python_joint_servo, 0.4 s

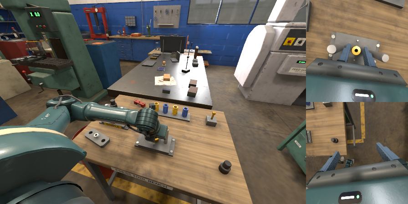R joints 73 72 -47 125 -91 92 28, 417 -280 243, 40 16 -90, 38 -92 0, 110. L joints 62 56 -77 132 -137 90 86, 416 209 57, 46 9 -88, 22 -98 1, 38. Torso joints 406. Base. Camera 105 44 491, 71 41 -57, 50 -86 0
right.servo_j([1.269, 1.261, -0.816, 2.184, -1.591, 1.613, 0.487])
right.gripper.move(0.110)
left.servo_j([1.076, 0.972, -1.344, 2.308, -2.389, 1.573, 1.507])
left.gripper.move(0.038)
torso.move(0.406)
base.move(0.000, 0.000, 0.000)

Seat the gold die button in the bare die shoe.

left.servo_j([1.076, 0.968, -1.344, 2.306, -2.389, 1.579, 1.515])
left.gripper.move(0.013)
